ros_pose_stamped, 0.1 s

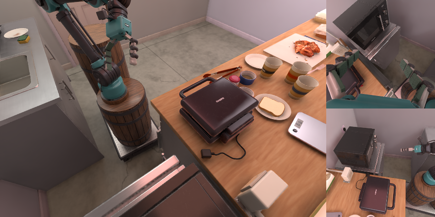R 607 -17 322, 66 -37 -65, -72 -56 -41, 116. Camera 1077 -99 647, -55 29 -78, 50 87 -3
pose: {position: {x: 0.6074, y: -0.0171, z: 0.3222}, orientation: {x: -0.779, y: 0.467, z: -0.418, w: 0.014}}
gripper: {position: 0.1160}

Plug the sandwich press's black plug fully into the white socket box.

pose: {position: {x: 0.6533, y: -0.0040, z: 0.3052}, orientation: {x: -0.774, y: 0.513, z: -0.368, w: 0.051}}
